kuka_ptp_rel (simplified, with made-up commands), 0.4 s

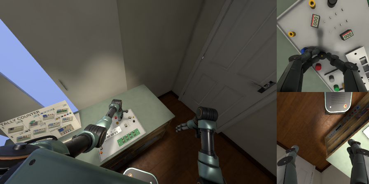R joints 9 5 106 5 -115 -88, 452 -260 1014, 0 0 -100, 0 100 0, 126, tips 0 -75 146, 12 74 147, -12 74 147. L joints 26 6 47 6 -73 6, 533 295 822, 0 0 -100, -98 -19 0, 15, tips 0 16 145, 12 -16 146, -12 -16 146. Torso joints 902. Base. Head 14 46. Camera 133 19 1664, 67 16 -72, 23 -97 0

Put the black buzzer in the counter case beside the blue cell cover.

R: PTP_REL {A1 0.08, A2 -0.02, A3 -0.14, A4 -0.03, A5 0.03, A6 -0.02}
L: PTP_REL {A1 -2.06, A2 0.35, A3 8.52, A4 0.27, A5 -6.47, A6 0.68}
L: GRIP(0.5)
